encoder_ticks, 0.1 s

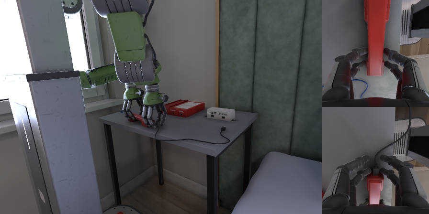R joints -38 -49 68 75 140 117 3, 290 -42 742, -1 -3 -100, -100 8 1, 22, tips 18 -20 146, 18 18 146, -18 19 146, -18 -19 146. L joints -14 -42 45 97 50 -125 50, 311 115 749, -1 -10 -99, -99 14 0, 33, tips 18 25 146, 18 -24 147, -18 -30 147, -18 31 146. Torso joints 683. Base. Camera -277 -592 1007, 72 65 -23, 66 -75 -7
1618,1487,2821,2899,3637,3376,2084,22,18,-20,146,18,18,146,-18,19,146,-18,-19,146,1892,1573,2564,3154,2612,630,2618,33,18,25,146,18,-24,147,-18,-30,147,-18,31,146,683,0,0,2048

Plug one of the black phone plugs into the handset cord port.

1618,1488,2820,2899,3637,3376,2084,26,18,-22,147,18,21,146,-18,21,146,-18,-22,147,1893,1574,2563,3153,2613,630,2618,51,18,34,147,18,-37,147,-18,-39,147,-18,40,146,683,0,0,2048
